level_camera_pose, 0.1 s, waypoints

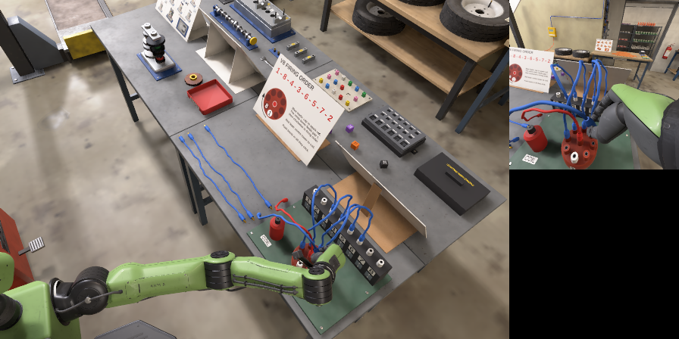R 192 1029 435, -22 87 44, 86 -4 51, 3, tips 14 35 124, 17 60 125, 7 45 63, -10 44 55. Base. Camera 2113, 0 81 58, 100 0 0
R548757359478587544586496551003t500500500i500500500m500500500r500500500 B500500500

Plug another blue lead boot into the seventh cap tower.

R551769358476574563592497539000t507533484i506468483r500499500
